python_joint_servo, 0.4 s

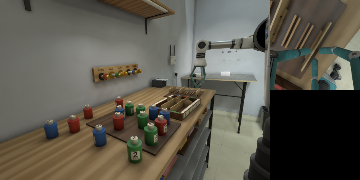R joints 76 92 -69 111 -90 90 13, 399 -444 79, 0 0 -100, -99 -11 0, 21, tips 0 -17 199, 14 8 199, -14 8 199. Torso joints 277. Base. Camera 104 604 303, 65 -72 -23, -75 -66 -5
arm.servo_j([1.324, 1.600, -1.210, 1.935, -1.563, 1.577, 0.228])
arm.gripper.move(0.021)
arm.move_thumb(0.000, -0.017, 0.199)
arm.move_index(0.014, 0.008, 0.199)
arm.move_middle(-0.014, 0.008, 0.199)
torso.move(0.277)
base.move(0.000, 0.000, 0.000)

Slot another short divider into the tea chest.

arm.servo_j([1.314, 1.597, -1.216, 1.929, -1.571, 1.570, 0.226])
